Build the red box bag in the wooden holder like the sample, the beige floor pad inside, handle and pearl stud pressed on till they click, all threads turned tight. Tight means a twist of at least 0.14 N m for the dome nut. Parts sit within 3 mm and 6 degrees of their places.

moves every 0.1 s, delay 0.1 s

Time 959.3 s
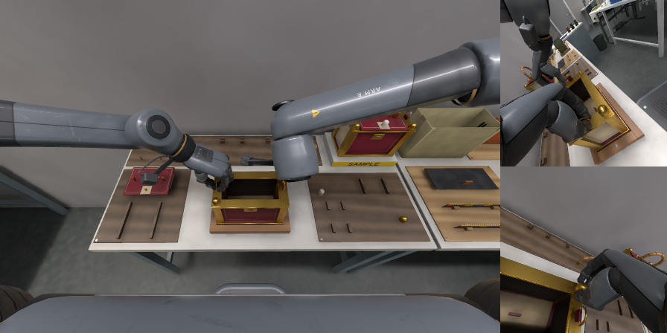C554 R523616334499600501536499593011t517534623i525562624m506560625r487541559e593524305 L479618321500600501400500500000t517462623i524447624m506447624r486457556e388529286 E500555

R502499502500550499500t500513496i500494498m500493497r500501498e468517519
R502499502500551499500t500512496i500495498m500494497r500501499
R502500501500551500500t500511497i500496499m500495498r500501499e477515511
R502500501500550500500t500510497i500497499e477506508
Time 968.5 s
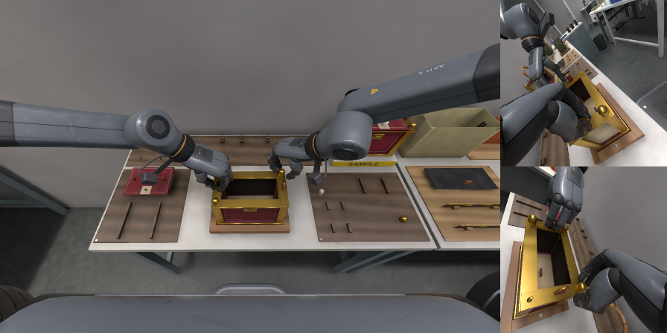C554 R523616333500600500424499565024t517526623i525567625m506567624r487540566e599508291 L478618322500600501400500500000t517463623i524448624m506447624r486457556e388529286 E500555

Re500501500
hold
Rt500501500i500499500m500499500
R499500500t500504500i500495500m500495500e501501500
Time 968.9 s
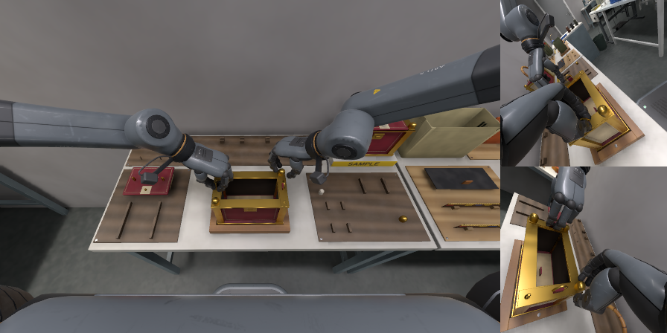C554 R523616334500600501423499563024t517527623i525567625m506567624r487540566e599507292 L478618322500600501400500500000t517463623i524448624m506447624r486457556e388529286 E500555

R498500499499501500500e501502501
R498501499499502500500t500504500i500498500m500495500e502503501
R499501500t500503500i500501500m500497500e503504500
R499500500500501500500t501500500i500498500m500499500e504506499
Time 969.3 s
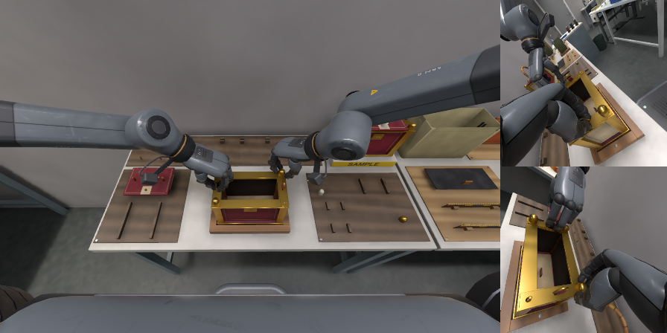C554 R523617333500600501424499565016t517531623i525564625m506562625r487540566e599508292 L478618322500600501400500500000t517463623i524448624m506447624r486457556e388529286 E500555

R500501500500502499500t501509497i499493498m500496498r500500499e505506499
R500501499499508499500t501513496i499491498m500494497r500500497e507509499
R500501499499516500500t501514496m500493497
R500501500500525500500t502515495i499491497m500491496r500500497e505512502
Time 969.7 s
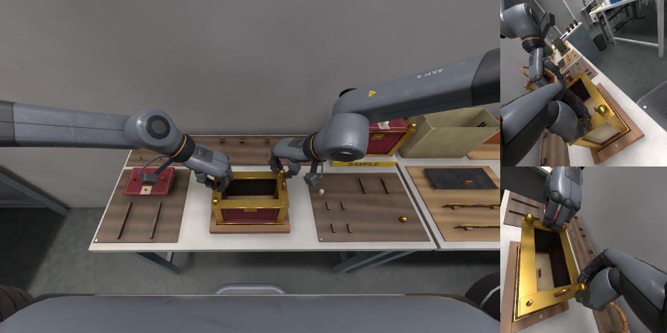C554 R523617333500600500429500571012t517534622i525562625m506562624r487540564e602511291 L478618321500600501400500500000t517463623i524448624m506447624r486457556e388529286 E500555

R500500501500536499500t503517494i499490496m500490495r500500497
R500500501501544499500t503518493i499488496m500489495r500500497
R500500502501549500500t503520492i499487495m500488494r500500497e478510526
R501499502501551500500m500489495r500500497
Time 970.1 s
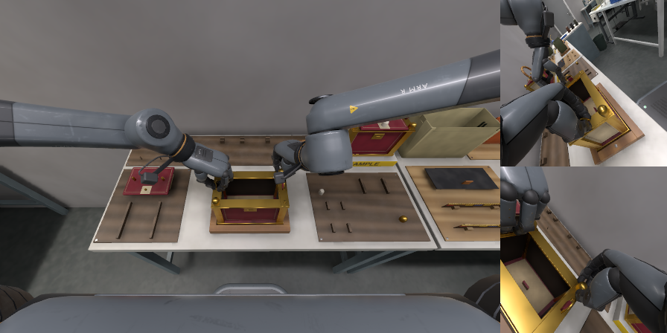C554 R523617333500600500477500597011t517535622i525562624m506561624r487540561e601517295 L478618322500600501400500500000t517463623i524448624m506447624r486457556e388529286 E500555

R501499503501551499500
R501500503501550499500t503519493i499488496m500490496r500501498
R502499502501550499500
R502499502500551500500t503519493i499490497m500492497r500501499e469515518
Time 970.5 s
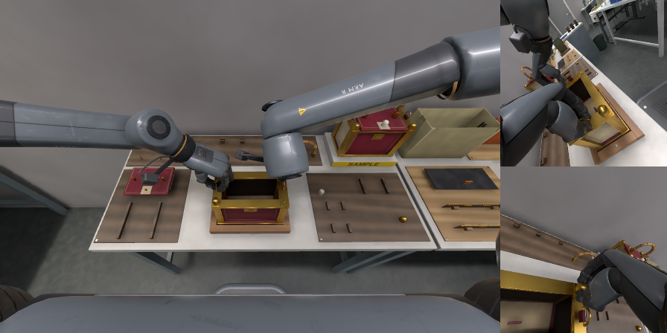C554 R523617334500600501549499587011t517534623i525561624m506560624r487541558e587522308 L479618322500600501400500500000t517463623i524448624m506447624r486457556e388529286 E500555

R502500502500551500500t502518494i499491497m500493497r500501499
R502500502500551499500t502516494m500494497r500501499
R502500502499551499500t502515495i499492497r500502499
R502500502499550500500t502514495m500495497e485509506 Lt507463480
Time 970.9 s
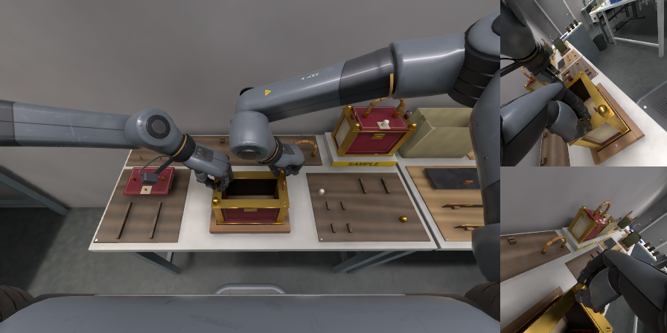C554 R522616334500600501596500530011t517533623i525561624m506560624r487542557e576530314 L479618321500600501400500500000t517463623i524448624m506447624r486457556e388529286 E500555

R502500502500550500500t502515495
R502500502500548500500t502517494e495506502
R502499502500541500500t502519493i499491497m500493497
R502499502500530500500t503520493
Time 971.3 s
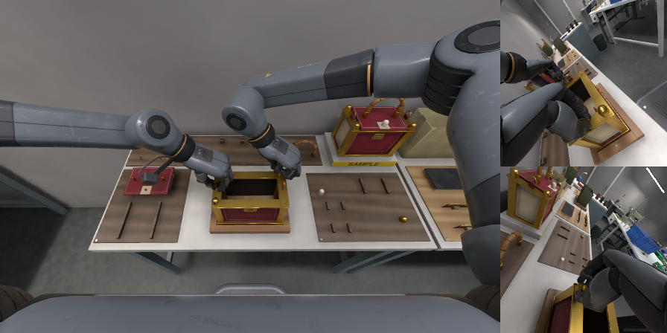C554 R523617334500600501592500460011t516533623i525561624m506560623r486543556e571534316 L478618321500600501400500500000t516463623i524448624m506447624r486457556e388529286 E500555

R502500501500516500500m500492497
hold
hold
R501499501499500501500t503517494i499492497m500493497
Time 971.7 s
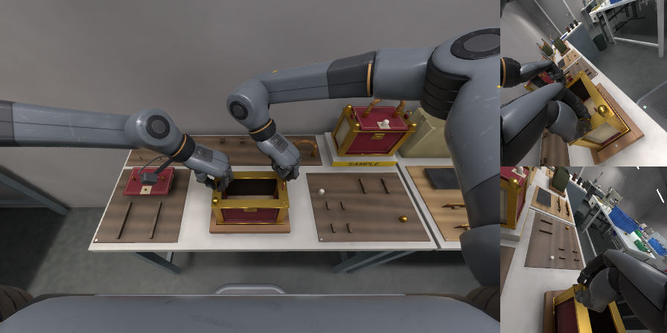C554 R523616334501600501582500442011t516533623i525561624m506560624r486543556e572536316 L478618321500600501400500500000t516463623i524448624m506447624r486457556e388529285 E500555

R501499501499497501500t501508498i500496499m500497499
R501499500499486501500t500499500i500501500m500501500
R501499500500473501500t500499500
R500499500500460501500t500499500i500502500m500502500
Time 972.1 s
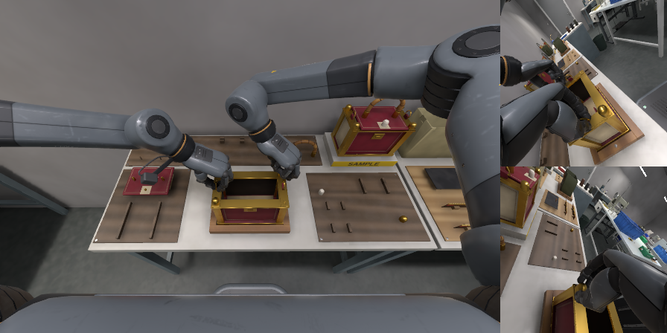C554 R523616334500600500589500454014t516531623i525562624m506561624r486543556e572536316 L478618321500600501400500500000t516463623i524448624m506447624r486457556e388529285 E500555

R500500500500450500500t500499500i500502500m500502500
R500500500501446500500t500498500i500503500m500504500
R501498501501445500500m500503500e508475492
R501496501500446499500
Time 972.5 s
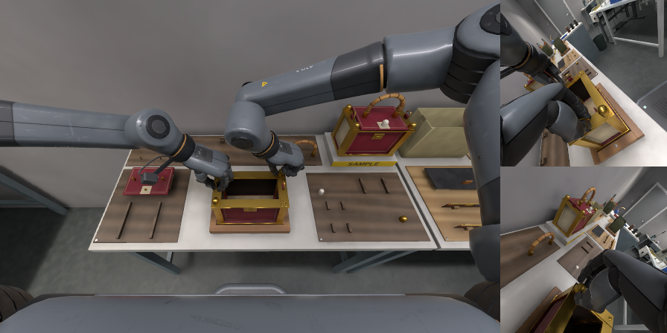C554 R523616334499600501597500526019t516529623i525565624m506564624r486543556e573528315 L478618321500600501400500500000t516463623i524448624m506447624r486457556e388529286 E500555

R501495500500446499500t500499500i500501500m500502500r500498504
R501495500500446500500t500499500i500501500
R501496500500446500500i500501500r500498506
R501498500500446500500t500499500i500501500m500501500r500499505
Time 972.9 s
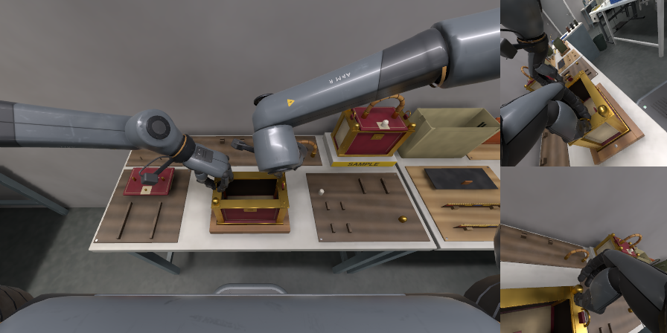C554 R523614334500600501548499588022t516528623i525566624m506566624r487541560e582518309 L478618322500600501400500500000t516463623i524448624m506447624r486457556e388529286 E500555

R501500500500446500500r500499505e540488467
R501501501499447500500r500500504
R501501501499449500500
R502505502499455501500e515492481
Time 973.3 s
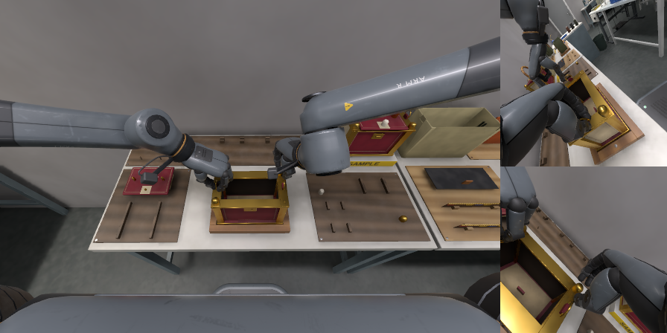C554 R523614333501600501470499595023t516527623i525567624m506567624r487540566e598513296 L478618322500600501400500500000t516463623i524448624m506447624r486457556e388529286 E500555

R501509502500464501500e502492494
R501507504500480501500e498496500
hold
hold
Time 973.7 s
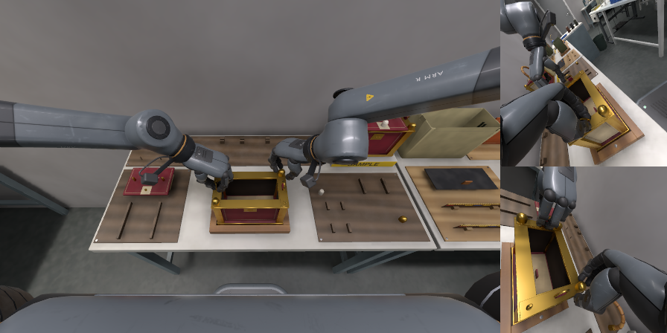C554 R523617334500600501432499574023t516527623i525567624m506567624r487541566e602511291 L478618321500600501400500500000t516463623i524448624m506447624r486457556e388529286 E500555

R500501501500500500500
hold
hold
R499501501499501500500t500501500i500499500m500499500
R498501501t500504500i500496500m500496500
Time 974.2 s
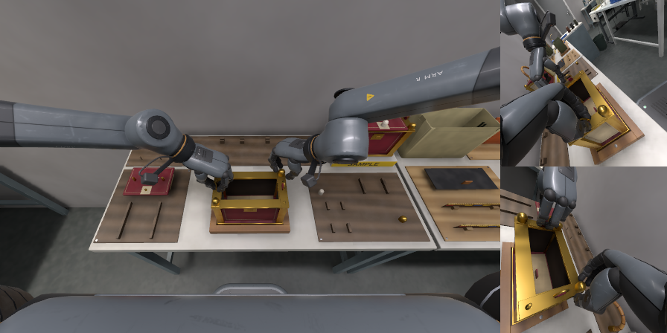C554 R523617334500600501432499573023t516527623i525567624m506567624r487541566e601511291 L478618322500600501400500500000t516463623i524448624m506447624r486457556e388529286 E500555

R499500502499502500500
Ri500496500m500496500
R500500501500502500500t500503500i500501500m500496500
R500501500500503500500t500501500i500501500m500500501
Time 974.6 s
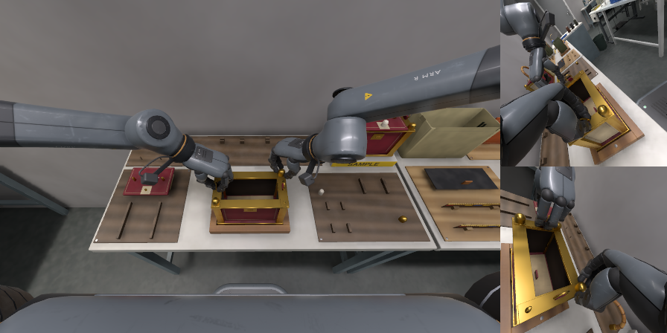C554 R523617334500600500434500575016t516531623i525564625m506563624r487541566e601511292 L478618321500600501400500500000t516463623i524448624m506447624r486457556e388529286 E500555

R500501500500511500500t501510497i500494498m500496498r500500499
R499501500500522500500t502516494i499490497m500493496r500500497
R499500501500536499500t502516494e494513513
R499500501500546499500t503517494i499490497m500492497r500500497
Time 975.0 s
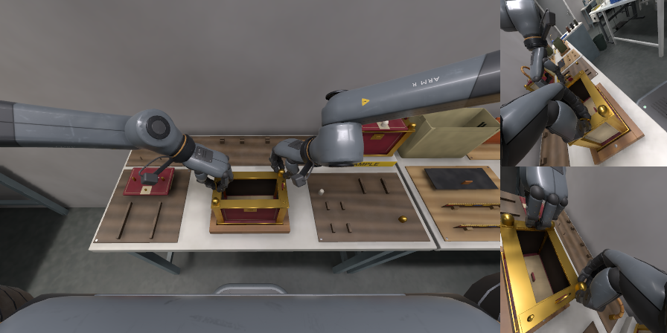C554 R523617333500600500448500585012t516534622i525563624m506561624r487541565e603515293 L478618321500600501400500500000t516463623i524448624m506447624r486457556e388529286 E500555

R499499502501550500500t504520492i499488496m500491496r500500497 Lt509462479
R500499502501551500500t504523491i499486496m500490496e466510530
R500500502501551499500t504526489i499486495m500489495r500500497
R500499503501551499500t505529487i499483494m500488495
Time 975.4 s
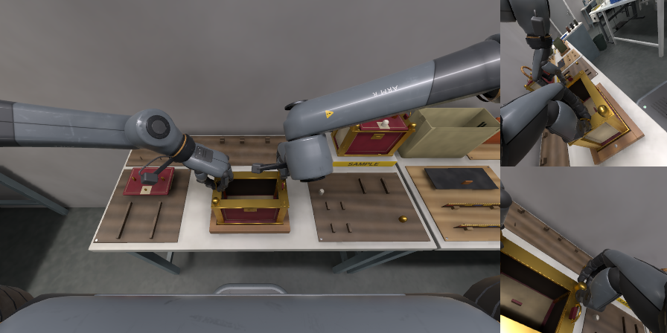C554 R523617333499600500516500599010t516534622i525563624m506559623r487541561e593519303 L478618322500600501400500500000t517463623i524448624m506447624r486457556e388529286 E500555

R501499503500551499500t505527489i499484495m500490496r500501497
R501500503500551499500t505525490i499486495m500491496
R501500503500551499500t504522492i499488496m500494497r500501498e476517513
R501500503500550500500t504518494i499491497m500496498r500501498
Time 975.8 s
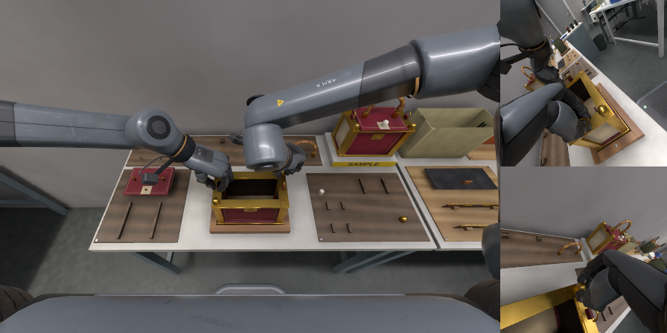C554 R523617334500600501579500561010t516533623i525561624m506558623r487542558e579527313 L478618322500600501400500500000t517463623i524448624m506447624r486457556e388529286 E500555

R501500503500543500500t504515496i499492498m500497499
R502500503500533500500t504513496i499493498m500498499e487503504
R502500502500519499500t504512496i500494498
R501500502t504511497i500495498m500499499
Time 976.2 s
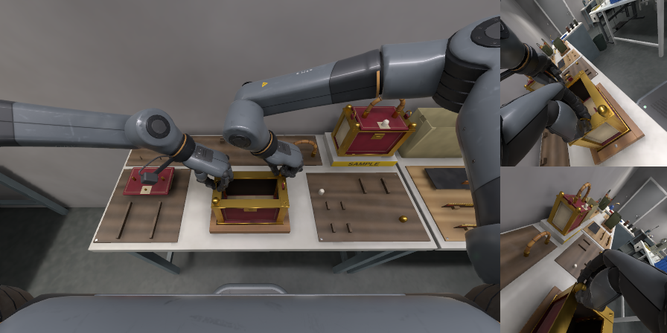C554 R523616334500600501600500504011t515532623i525561625m506558624r486543556e573532315 L478618321500600501400500500000t517463623i524448624m506447624r486457556e388529286 E500555

Rt504510497i500496498
Rt504513496i500494498m500498499
Rt503511497i500495498
R501500502499500501500t501504499i500498500m500499500
R501500502499497501500t500499500i500501500m500501500
